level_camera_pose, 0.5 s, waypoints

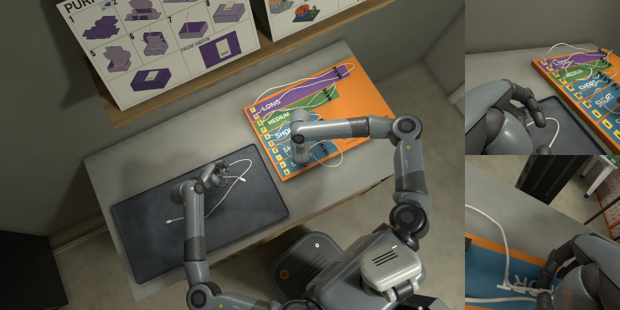R 204 1474 429, -1 99 13, 9 13 -99, 0, tips 18 37 107, 24 52 108, 6 45 63, -14 43 56. L -90 1392 332, 76 64 -7, 6 -18 -98, 11, tips 17 -27 107, 26 -65 109, 6 -44 75, -13 -40 67. Base. Camera 1508, -5 96 29, 100 5 0
R551869357499599513509513401000t500500500i500500500m500500500r500500500 L478848333576564493506482402011t500500500i500500500m500500500r500500500 B500500500

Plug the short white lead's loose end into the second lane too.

R550868349500600508497508400000t505513494i499486489 L478848333577564493506482402011t500501500
